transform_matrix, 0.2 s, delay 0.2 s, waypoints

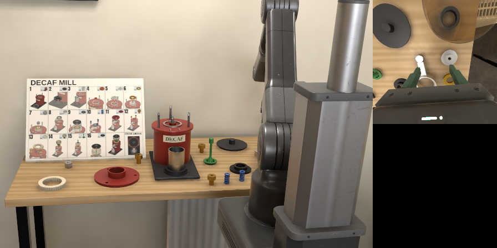R 592 -195 94, 0 1 -100, -1 -100 -1, 74. Base. Camera -926 435 652, 93 -18 -32, -18 -98 3
matrix: 1.000 -0.012 -0.003 0.592 -0.012 -1.000 0.006 -0.195 -0.003 -0.006 -1.000 0.094; gripper: 0.074
base: 0.000 0.000 0.000

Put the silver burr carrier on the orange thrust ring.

matrix: 1.000 -0.012 0.003 0.592 -0.012 -1.000 0.002 -0.248 0.003 -0.002 -1.000 0.048
base: 0.000 0.000 -0.001
